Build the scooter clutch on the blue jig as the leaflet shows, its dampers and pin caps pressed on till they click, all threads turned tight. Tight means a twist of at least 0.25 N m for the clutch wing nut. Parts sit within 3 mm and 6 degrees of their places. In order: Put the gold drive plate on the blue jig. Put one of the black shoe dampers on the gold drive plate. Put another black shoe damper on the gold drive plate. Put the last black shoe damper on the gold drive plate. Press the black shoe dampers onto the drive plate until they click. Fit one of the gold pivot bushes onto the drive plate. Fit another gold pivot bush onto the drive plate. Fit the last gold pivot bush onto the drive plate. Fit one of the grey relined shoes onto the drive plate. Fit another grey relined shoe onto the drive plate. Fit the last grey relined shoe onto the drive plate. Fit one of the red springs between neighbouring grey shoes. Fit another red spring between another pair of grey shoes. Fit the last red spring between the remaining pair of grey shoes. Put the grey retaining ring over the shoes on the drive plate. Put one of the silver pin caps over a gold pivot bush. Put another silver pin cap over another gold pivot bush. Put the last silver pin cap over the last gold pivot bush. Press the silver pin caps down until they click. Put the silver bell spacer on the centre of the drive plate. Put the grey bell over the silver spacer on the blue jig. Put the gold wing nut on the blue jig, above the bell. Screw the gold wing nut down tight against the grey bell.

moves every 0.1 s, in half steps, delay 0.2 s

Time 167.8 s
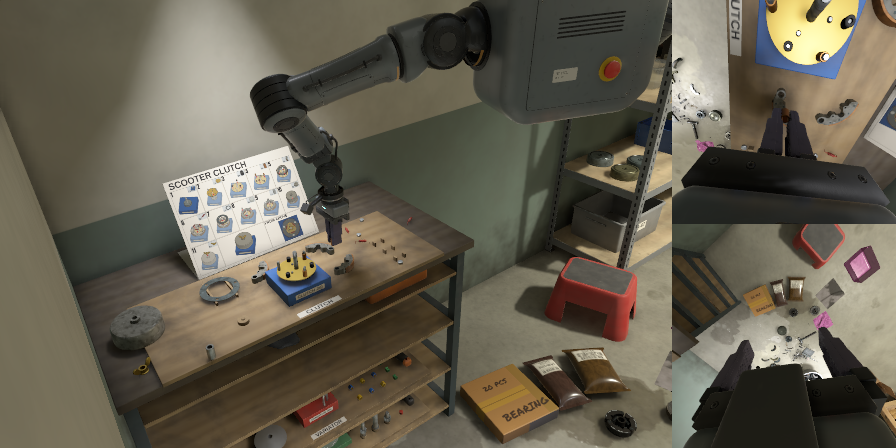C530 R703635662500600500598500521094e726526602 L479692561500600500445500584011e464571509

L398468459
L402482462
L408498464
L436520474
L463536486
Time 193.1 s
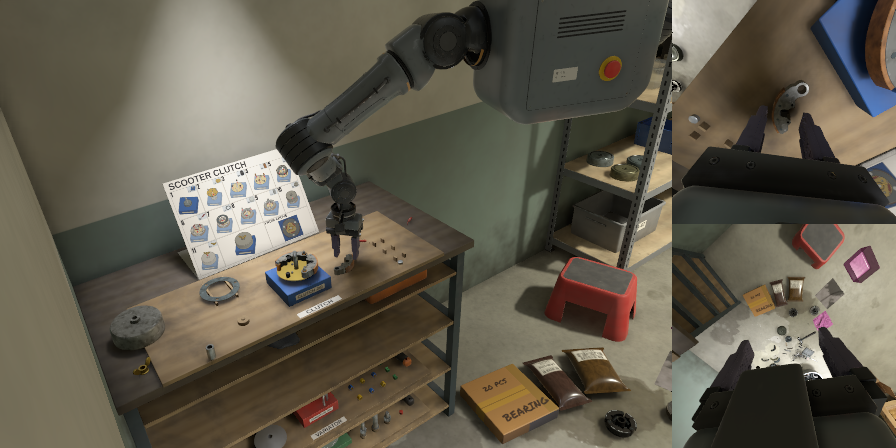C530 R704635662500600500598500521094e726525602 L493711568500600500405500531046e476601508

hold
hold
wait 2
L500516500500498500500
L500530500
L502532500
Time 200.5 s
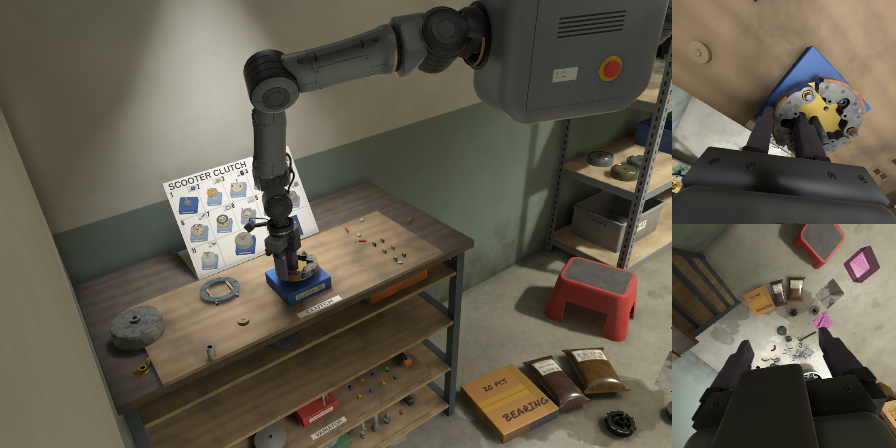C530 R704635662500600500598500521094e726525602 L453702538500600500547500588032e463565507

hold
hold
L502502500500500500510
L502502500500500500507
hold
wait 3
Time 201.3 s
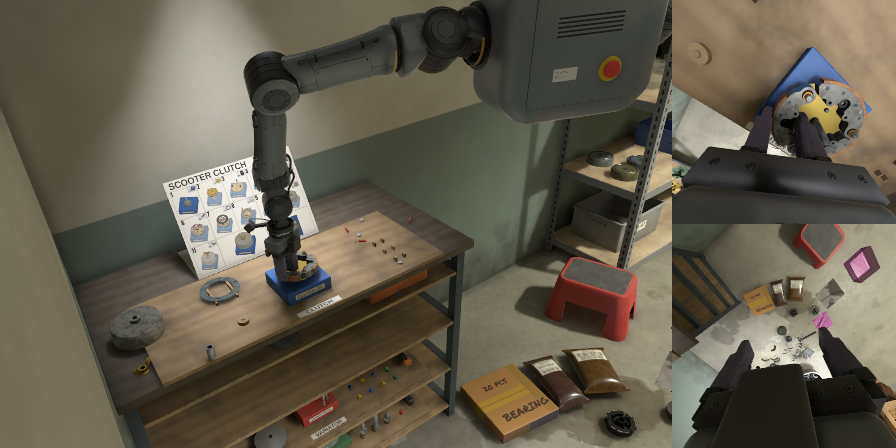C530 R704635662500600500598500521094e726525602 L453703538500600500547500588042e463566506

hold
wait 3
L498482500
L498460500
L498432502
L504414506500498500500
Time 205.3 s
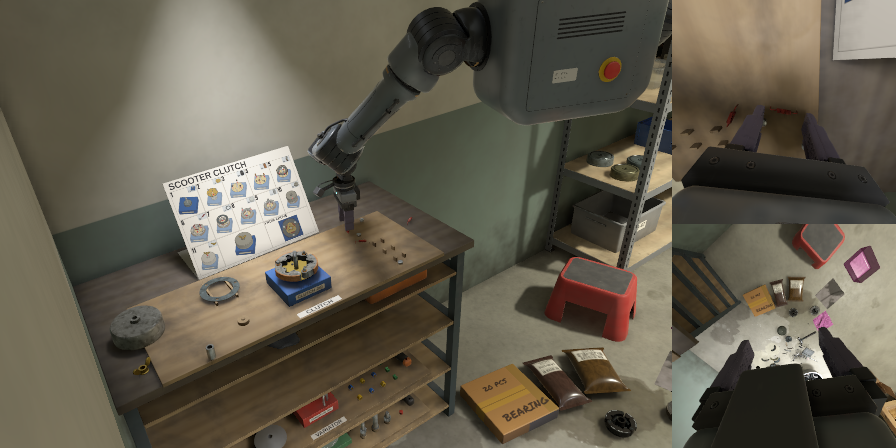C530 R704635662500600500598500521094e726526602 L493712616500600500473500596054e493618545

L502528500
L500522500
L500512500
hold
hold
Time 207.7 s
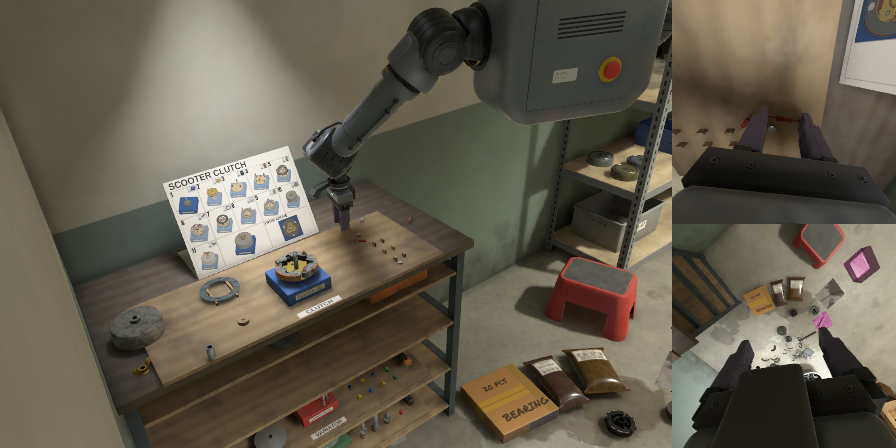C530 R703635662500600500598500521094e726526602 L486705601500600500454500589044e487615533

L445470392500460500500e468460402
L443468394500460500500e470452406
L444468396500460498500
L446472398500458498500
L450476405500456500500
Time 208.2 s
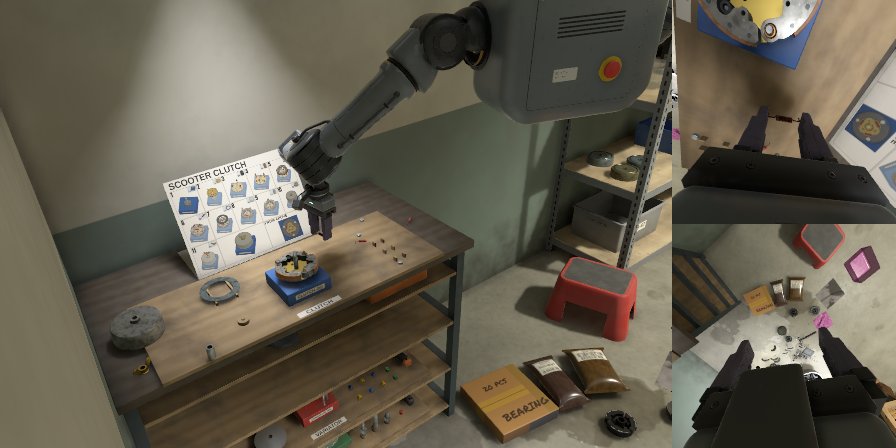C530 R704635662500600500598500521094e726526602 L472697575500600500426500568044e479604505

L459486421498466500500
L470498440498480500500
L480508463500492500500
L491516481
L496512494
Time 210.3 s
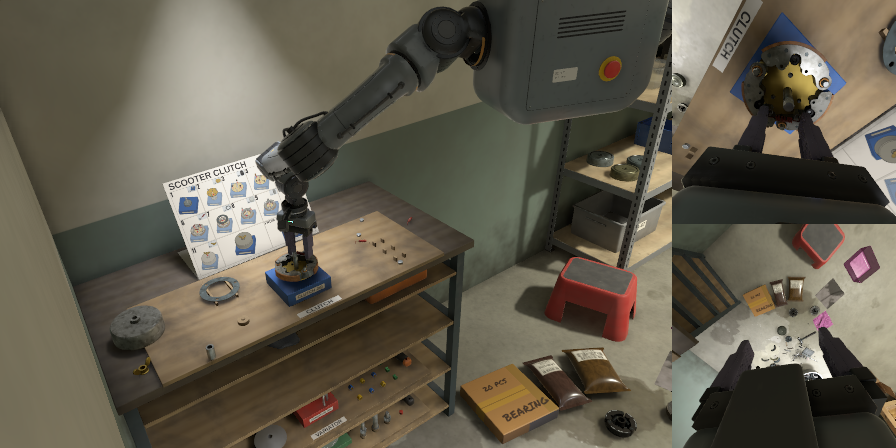C530 R704635662500600500598500521094e726525602 L461698555500600500411500546044e479596491

L500506500
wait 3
L500500500500500500510
L500500500500500500506
hold
hold
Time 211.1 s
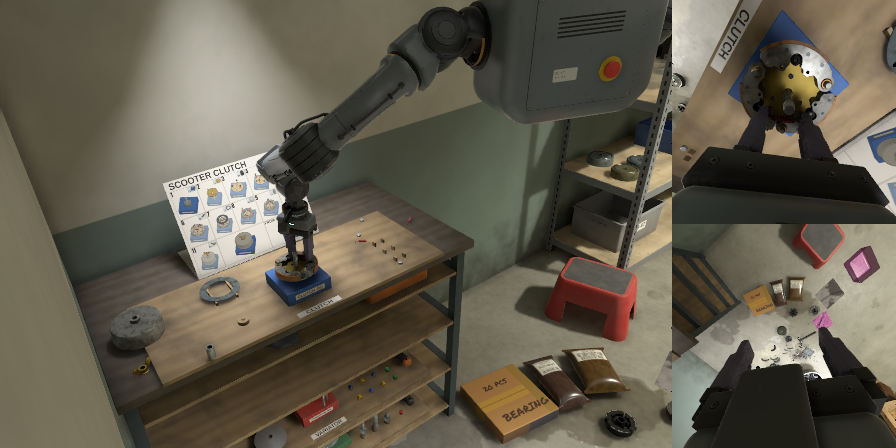C530 R704635662500600500598500521094e726525602 L461699555500600500411500546044e479596491

hold
hold
hold
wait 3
L500484500
L504470504
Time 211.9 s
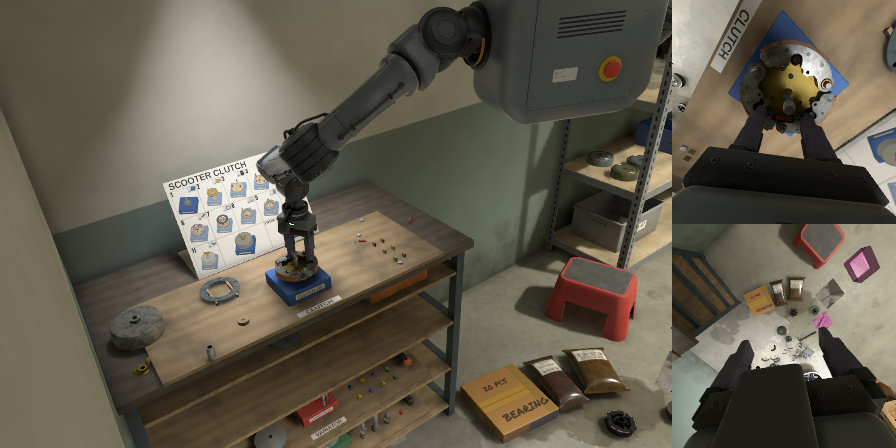C530 R704635662500600500598500521094e726525602 L461699555500600500411500546050e479596491

L524478528500494500500
L553498553500488500504e510538531
L572516573500482500500
L575524579500480500500
L573526581500480500500e514548567
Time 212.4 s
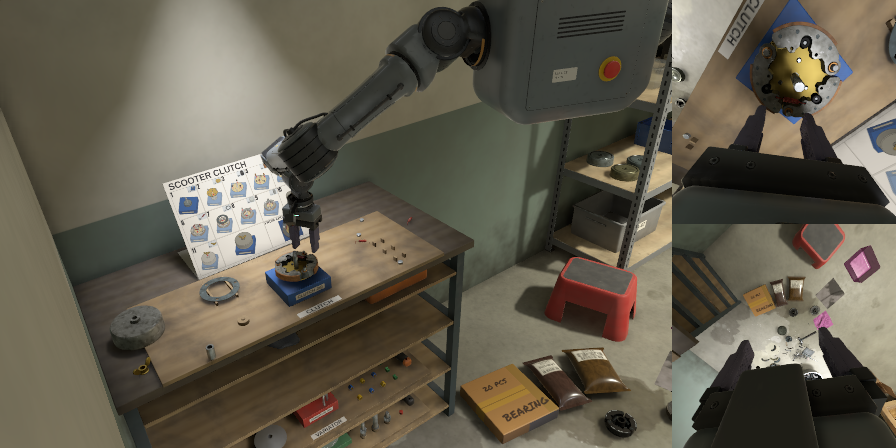C530 R703635662500600500598500521094e726526602 L469696563500600500408500540050e481602496

L575528579500480500500e518546571
L575528579500482500500
L577530579500482498500
L573528577500480500500
L566526568500478500500
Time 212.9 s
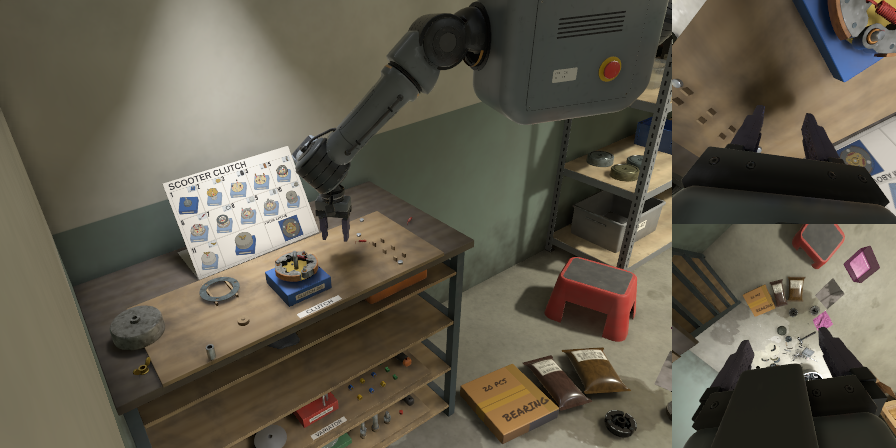C530 R703635662500600500598500521094e726526602 L490704585500600500402500522054e488617515

L553524553500484500500
L538522540500492500500
L522518525
L513514513
L506508504
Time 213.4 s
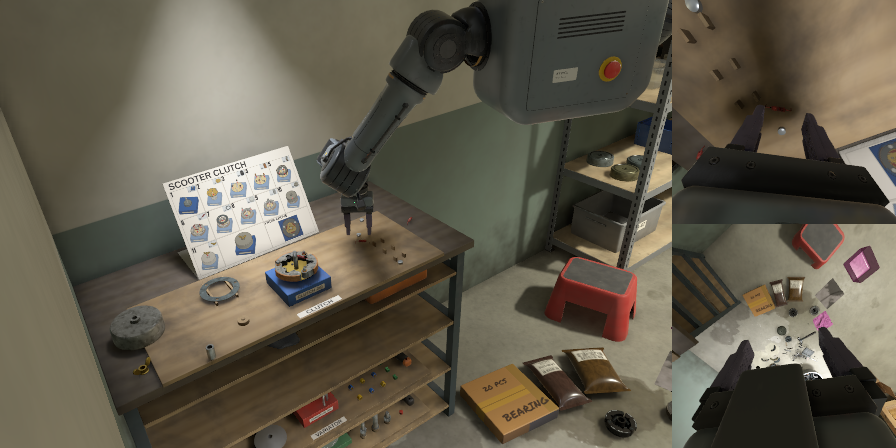C530 R704635662500600500598500521094e726526602 L504710600500600500400500508054e498624528

hold
hold
hold
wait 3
L500514500
L498528500500498500500
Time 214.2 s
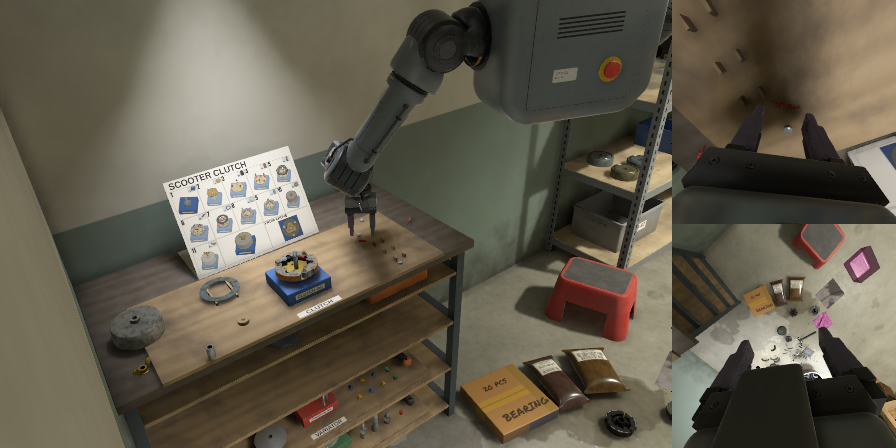C530 R704635662500600500598500521094e726526602 L505712601500600500400500508054e498625528

L500528500
L500520500
L500512500
hold
hold
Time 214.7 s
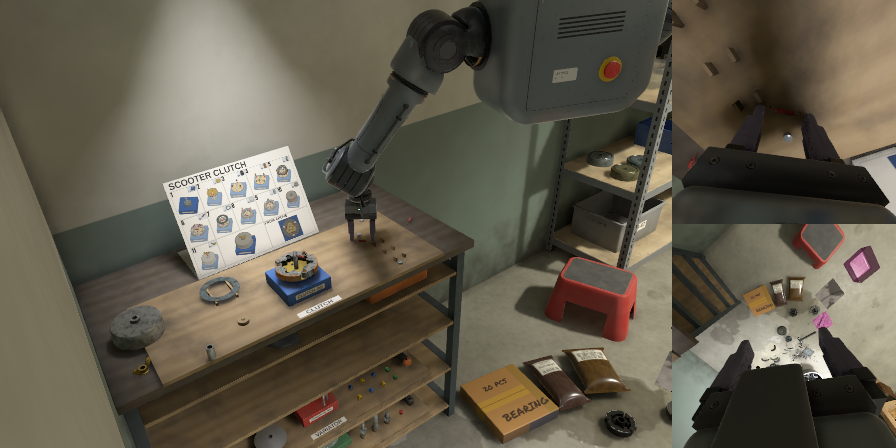C530 R704635662500600500598500521094e726526602 L505718601500600500400500508054e499625529

L500498500500500500496
hold
hold
hold
hold
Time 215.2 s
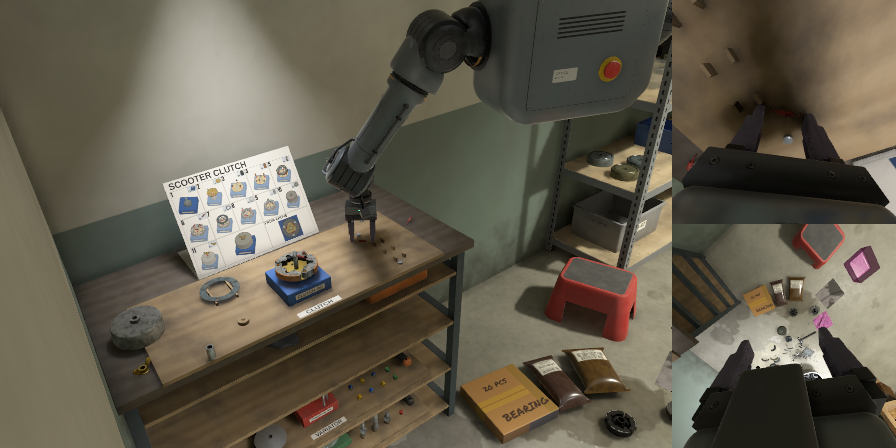C530 R704635662500600500598500521094e726526602 L505718601500600500400500508050e499625529

L498500500500500500496
hold
L500500502500500500496
hold
L500500500500500500496
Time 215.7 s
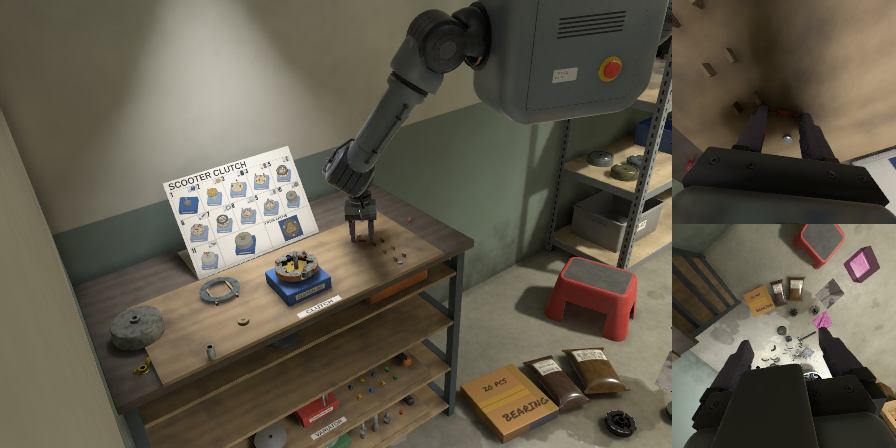C530 R703635662500600500598500521094e726526602 L505718601500600500400500507044e499625529

hold
hold
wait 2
L502482500
L498464496
L480452475500494500500
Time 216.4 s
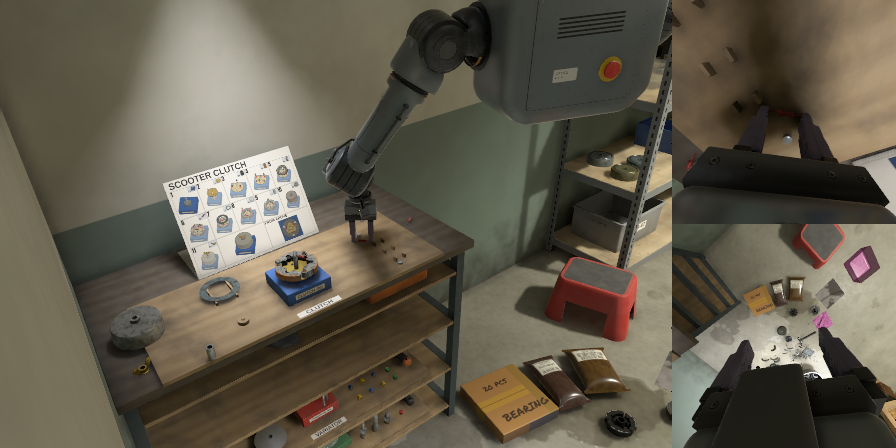C530 R704635662500600500598500521094e726526602 L505716601500600500400500507044e499625529

L459448449500486500500
L443450426500478500500e452462435
L435456416500470500500e426430431
L431460411498470500500e416406433
L431460411498472498500e434408432
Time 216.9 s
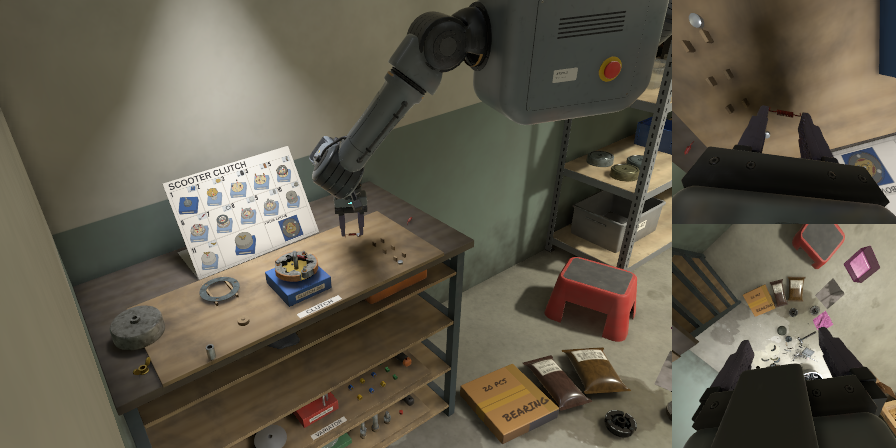C530 R704635662500600500598500521094e726526602 L494703586499600501400499491044e487616515

L433460412500472498500
L433460412500470500500
L431460413500472500500e483430427
L431462415500472500500e499444426
L433476414500468500500
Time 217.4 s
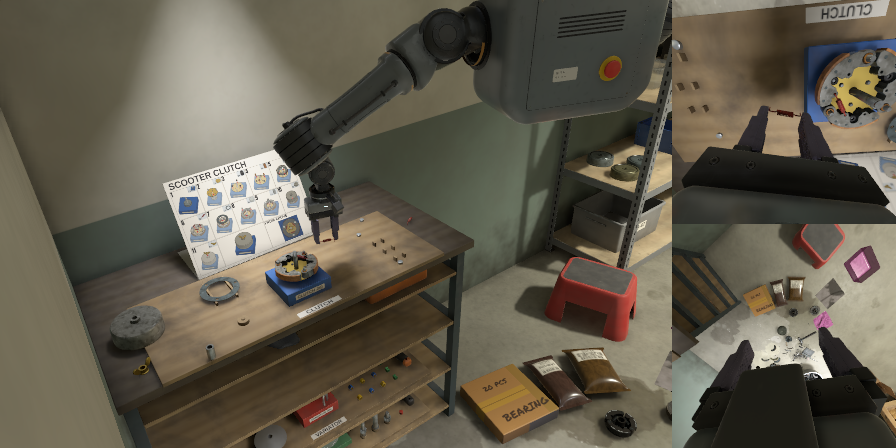C530 R703635662500600500598500521094e726526602 L475692562500600500406500465044e475592495

L437490418500468500500
L454516439498480500500
L472536464
L489536485
L496526494
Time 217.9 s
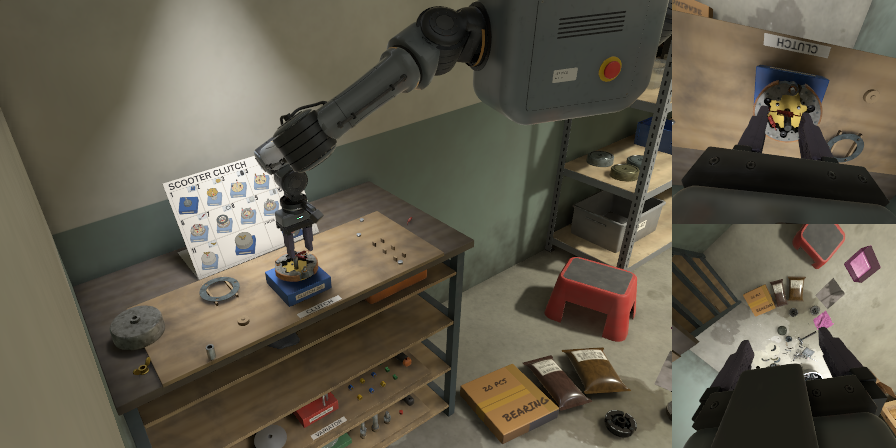C530 R704635662500600500598500521094e726526602 L461692544501600500416500446044e479587482

L498514498
hold
hold
L502500500
hold
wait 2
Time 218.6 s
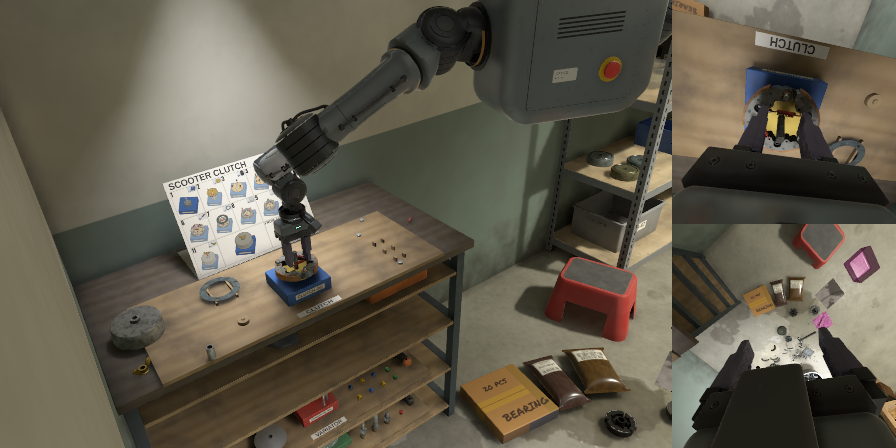C530 R704635662500600500598500521094e726526602 L461696544500600500416500446044e479589483

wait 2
L500502500500498500500
L500504500500496500500
L500506498
L500508498
L500510500
L500508502
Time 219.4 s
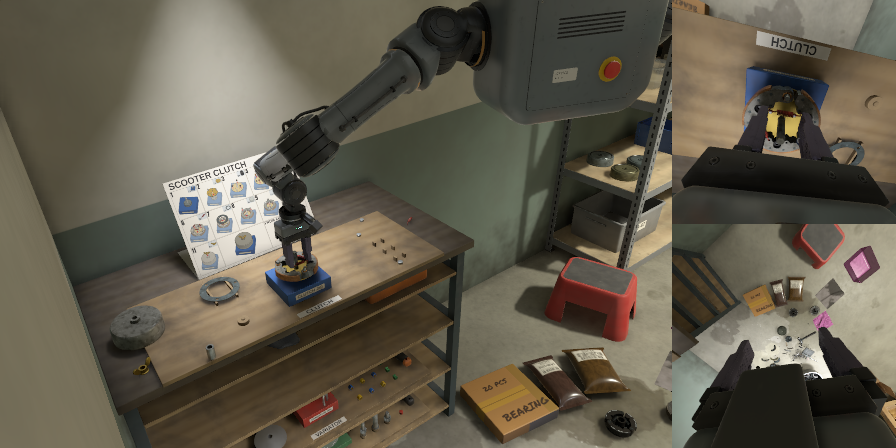C530 R703635662500600500598500521094e726526602 L461697543500600500417500445044e480590483

L500508500
L500508500
L500506500
hold
hold
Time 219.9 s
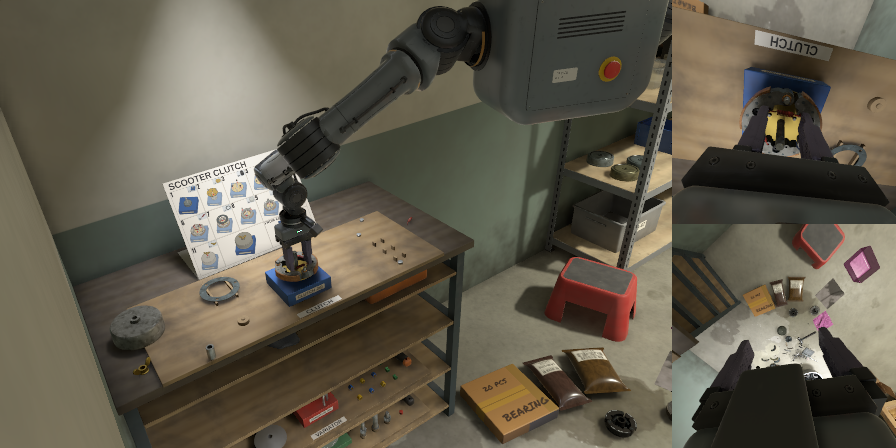C530 R704635662500600500598500521094e726526602 L461699544500600500417500445044e480591484

L500500500500500500510
L500500500500500500506
hold
hold
hold
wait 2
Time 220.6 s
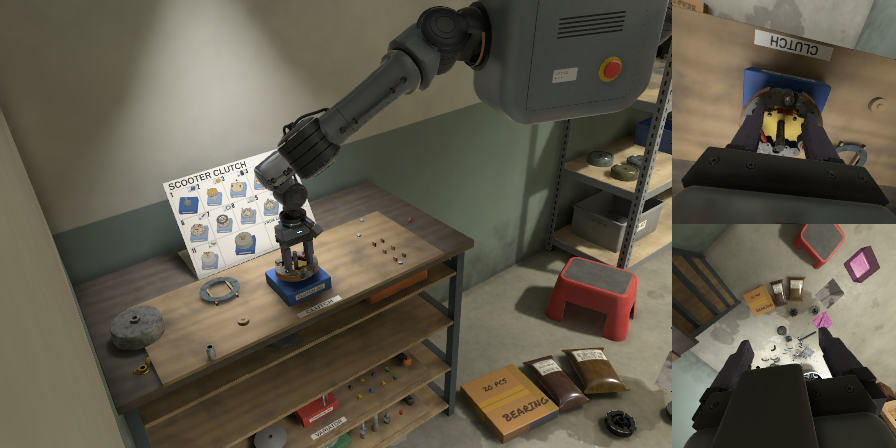C530 R704635662500600500598500521094e726526602 L461699543500600500417500445050e480591483

hold
L500482500
L502460502
L513440515
L528434530500506500504
L545460547500536500500
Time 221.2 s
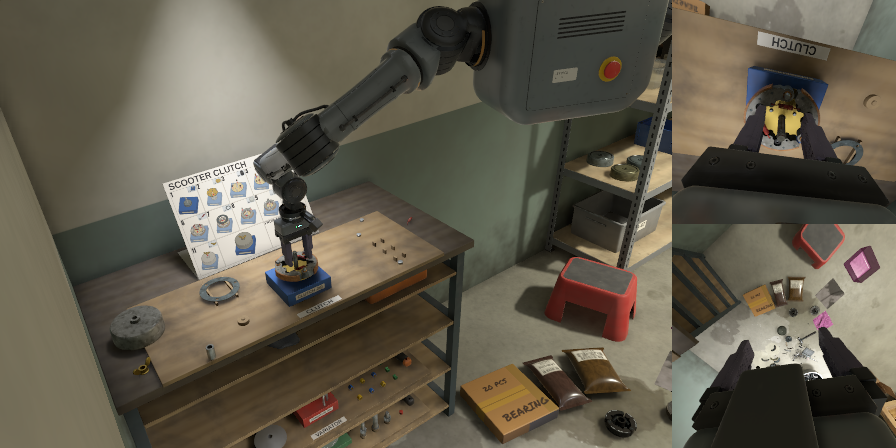C530 R703635662500600500598500521094e726526602 L462691545500600500417500445050e479588482

L560492560500566500500
L570514571500572500500
L572522573500568500500
L575524577500568498500e502556566
L581528581500570498500e522582566
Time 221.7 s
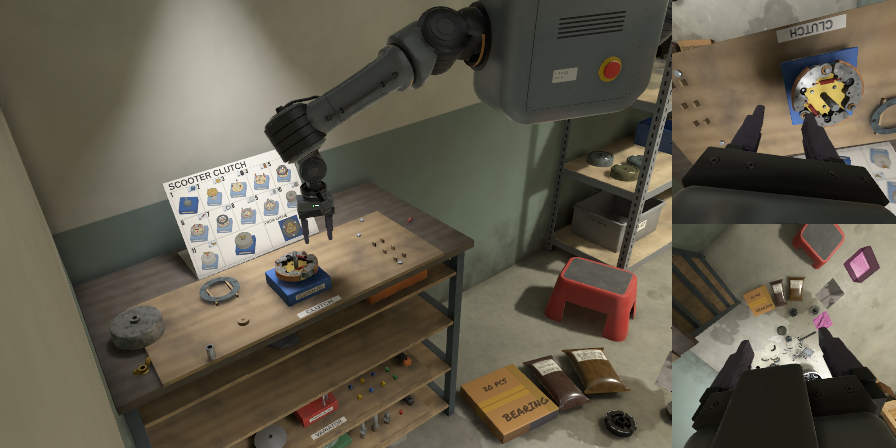C530 R703635662500600500598500521094e726526602 L478689561499600500400499494054e473587495

L587530586500572498500e525580576
L587528588500574500500e518558589
L585526588502574500500e522550596
L583528585502574500500e526542598
L585528584500572500500e536542598
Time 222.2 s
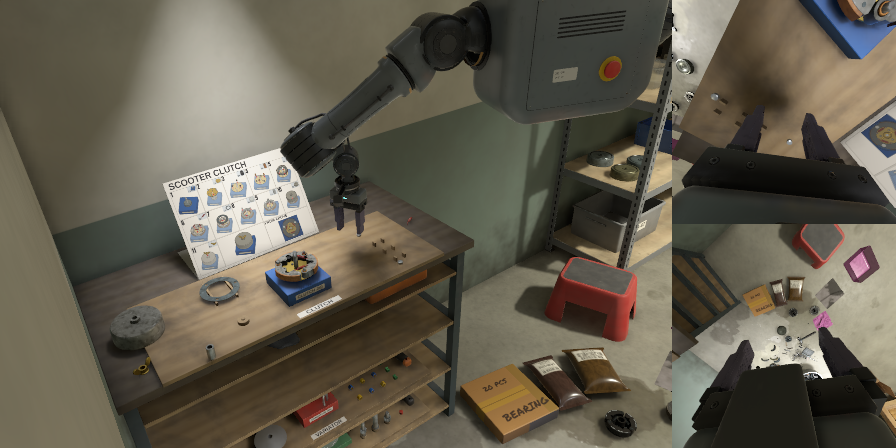C530 R703635662500600500598500521094e725525603 L501696584500600500419500559054e479606517

L583526585500572500500
L585528586500574500500
L585528584500574500500
L585528586500574500500
L583528585502574500500
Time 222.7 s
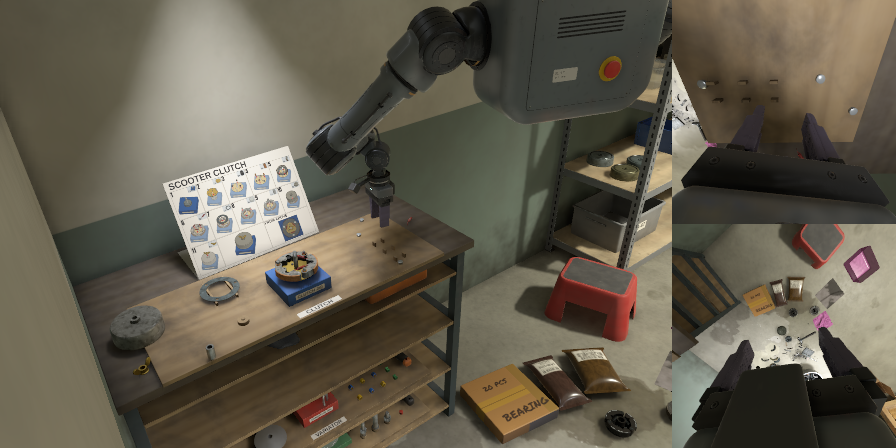C530 R704635662500600500598500521094e725525603 L524705608500600500477500597054e492616544

L575526575502574500500
L560522560500576500500
L547518547500558500500
L540518541502530500500
L530520530
